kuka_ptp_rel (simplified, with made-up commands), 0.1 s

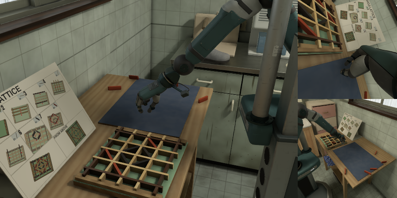R joints -92 26 115 -5 -26, 44 573 84, 26 18 -95, -38 92 7, 7, tips 15 31 125, 15 62 125, 6 44 74. Torso joints 545. Base. Camera -993 452 662, 89 9 -45, 11 -99 1

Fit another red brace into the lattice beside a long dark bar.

PTP_REL {A1 0.01, A2 0.03, A3 0.00, A4 -0.03, A5 -0.05}
GRIP(6.9)
SET_base({forward 28.5, left -0.7, turn_left -3.13})
